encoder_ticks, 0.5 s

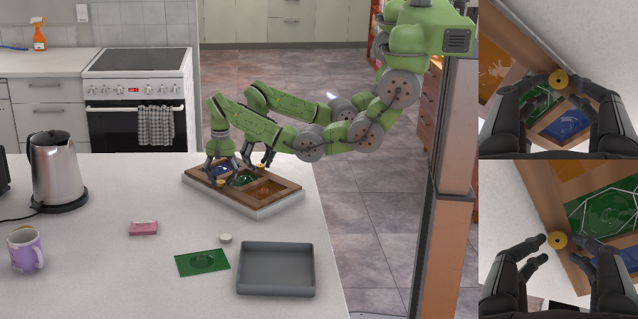R joints -21 1 61 53 116 152 104, 513 -34 65, 0 0 -100, 84 55 0, 36, tips 19 -26 147, 18 26 147, -18 26 146, -18 -26 147. L joints -10 28 30 54 59 -147 -107, 612 106 65, 0 0 -100, 100 7 0, 36, tips 19 26 147, 18 -26 147, -18 -26 147, -18 26 146. Torso joints 781. Base. Camera 229 1769 918, 17 -89 -42, -98 -19 -1
1810,2054,2741,2650,3373,3775,3236,36,19,-26,147,18,26,147,-18,26,146,-18,-26,147,1937,2366,2393,2664,2725,376,835,36,19,26,147,18,-26,147,-18,-26,147,-18,26,146,781,0,0,2048

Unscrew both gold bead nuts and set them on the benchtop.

1805,2025,2721,2724,3311,3847,3789,36,19,-26,147,18,26,147,-18,26,146,-18,-26,147,1943,2336,2372,2748,2797,293,291,36,19,27,147,18,-26,147,-18,-26,147,-18,26,146,780,0,0,2048
